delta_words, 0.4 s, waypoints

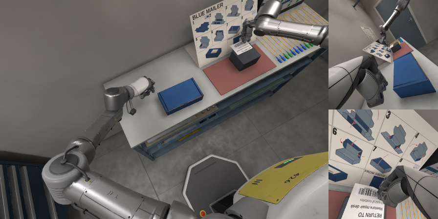R 410 807 733, 3 97 -24, -9 24 97, 0, tips 17 42 133, 25 52 134, 7 57 135, -11 52 131. L -115 775 405, 25 94 24, -67 34 -65, 0, tips 22 -48 87, 19 -51 134, 7 -47 81, -11 -43 71. Base. Camera 1786, -6 93 36, 100 7 0

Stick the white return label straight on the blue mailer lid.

R up 11 away 2 tipaway 2 tipright 3t504535482i495481490m499487493r500500500 L right 0 tipaway 0t500500500i500499500r500500500
